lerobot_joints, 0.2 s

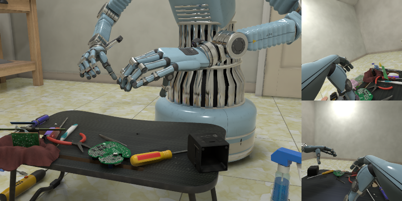R joints 14 58 -24 113 -11 5 88, 522 -117 408, 0 66 -75, 92 29 26, 108, tips 16 23 126, 25 155 127, 7 155 127, -11 156 122, -28 156 103. L joints 28 52 -18 103 48 -9 21, 658 166 422, 19 -48 -86, -92 21 -33, 108, tips 16 -23 126, 25 -155 127, 7 -155 127, -11 -156 122, -28 -156 103. Torso joints 14. Camera 1192 593 561, -77 -59 -25, -61 79 0
{"right_j1.pos": 14.1, "right_j2.pos": 58.2, "right_j3.pos": -24.1, "right_j4.pos": 113.3, "right_j5.pos": -11.1, "right_j6.pos": 5.1, "right_j7.pos": 87.9, "right_grip.pos": 100, "right_thumb_x.pos": 16.1, "right_thumb_y.pos": 22.8, "right_thumb_z.pos": 126.3, "right_index_x.pos": 24.9, "right_index_y.pos": 155.2, "right_index_z.pos": 127.3, "right_middle_x.pos": 6.5, "right_middle_y.pos": 155.1, "right_middle_z.pos": 127.3, "right_ring_x.pos": -11.4, "right_ring_y.pos": 155.8, "right_ring_z.pos": 122.5, "right_little_x.pos": -28.0, "right_little_y.pos": 155.9, "right_little_z.pos": 103.0, "left_j1.pos": 27.8, "left_j2.pos": 52.5, "left_j3.pos": -17.6, "left_j4.pos": 103.2, "left_j5.pos": 47.9, "left_j6.pos": -9.2, "left_j7.pos": 21.4, "left_grip.pos": 100, "left_thumb_x.pos": 16.1, "left_thumb_y.pos": -22.8, "left_thumb_z.pos": 126.3, "left_index_x.pos": 24.9, "left_index_y.pos": -155.2, "left_index_z.pos": 127.3, "left_middle_x.pos": 6.5, "left_middle_y.pos": -155.1, "left_middle_z.pos": 127.3, "left_ring_x.pos": -11.4, "left_ring_y.pos": -155.8, "left_ring_z.pos": 122.5, "left_little_x.pos": -28.0, "left_little_y.pos": -155.7, "left_little_z.pos": 103.1, "t1.pos": 14.1}

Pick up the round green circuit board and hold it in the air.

{"right_j1.pos": 19.9, "right_j2.pos": 63.5, "right_j3.pos": -29.8, "right_j4.pos": 113.5, "right_j5.pos": -12.0, "right_j6.pos": 4.0, "right_j7.pos": 87.7, "right_grip.pos": 100, "right_thumb_x.pos": 16.1, "right_thumb_y.pos": 22.8, "right_thumb_z.pos": 126.3, "right_index_x.pos": 24.9, "right_index_y.pos": 155.3, "right_index_z.pos": 127.3, "right_middle_x.pos": 6.6, "right_middle_y.pos": 155.1, "right_middle_z.pos": 127.3, "right_ring_x.pos": -11.4, "right_ring_y.pos": 155.8, "right_ring_z.pos": 122.5, "right_little_x.pos": -28.0, "right_little_y.pos": 155.9, "right_little_z.pos": 103.0, "left_j1.pos": 40.2, "left_j2.pos": 61.3, "left_j3.pos": -33.1, "left_j4.pos": 97.1, "left_j5.pos": 53.9, "left_j6.pos": -4.6, "left_j7.pos": 19.5, "left_grip.pos": 100, "left_thumb_x.pos": 16.1, "left_thumb_y.pos": -22.8, "left_thumb_z.pos": 126.3, "left_index_x.pos": 24.9, "left_index_y.pos": -155.3, "left_index_z.pos": 127.3, "left_middle_x.pos": 6.5, "left_middle_y.pos": -155.1, "left_middle_z.pos": 127.3, "left_ring_x.pos": -11.4, "left_ring_y.pos": -155.8, "left_ring_z.pos": 122.5, "left_little_x.pos": -28.0, "left_little_y.pos": -155.7, "left_little_z.pos": 103.1, "t1.pos": 14.1}
